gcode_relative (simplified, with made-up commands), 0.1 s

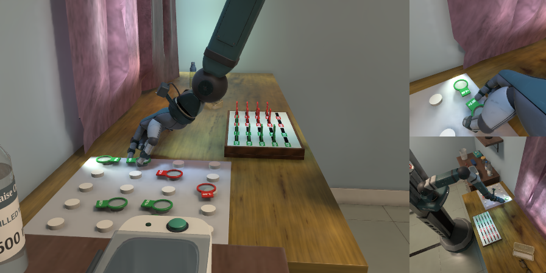R 673 268 24, 14 59 -79, 92 -38 -12, 24, tips 15 20 125, 16 74 125, 6 43 74. Base. Camera 85 833 354, 54 -77 -33, -82 -58 0

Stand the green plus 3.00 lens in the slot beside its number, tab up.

G91 G1 X-1.5 Y0.5 Z0.1 A-7.1 B0.5 C6.6 S23.7
